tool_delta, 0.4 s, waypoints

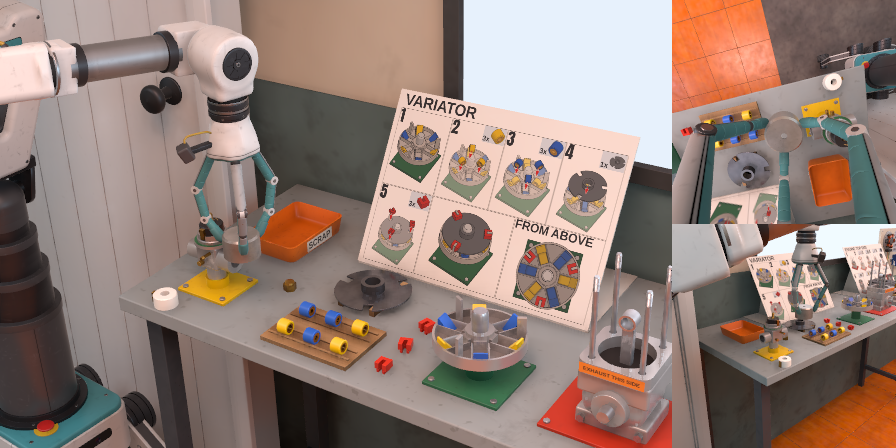R -186 813 1506, -1 100 1, -18 -1 98, 52, tips 0 -33 198, 28 16 199, -28 16 199. Camera 952, -2 47 88, 100 5 0

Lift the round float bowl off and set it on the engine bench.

R496489598501500500485t500515497i480488494m519488494
